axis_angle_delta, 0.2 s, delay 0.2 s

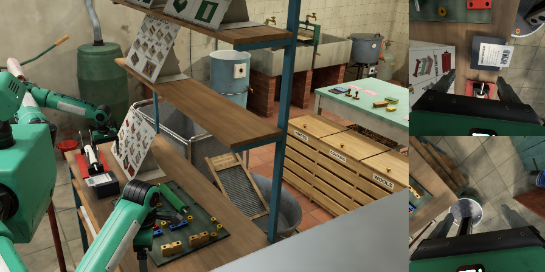R 506 -279 1186, 0 0 -100, 0 -100 0, 110. L 236 587 1051, -1 -1 -100, -93 -36 1, 94. Base. Camera 621 -1097 1957, 5 90 -44, 100 -5 0

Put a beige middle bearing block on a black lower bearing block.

right position: 0.0 0.0 0.0; rotation: 0.74 -0.67 -0.05 0.1
left position: 5.3 -8.6 -1.2; rotation: 0.00 0.05 -1.00 0.5
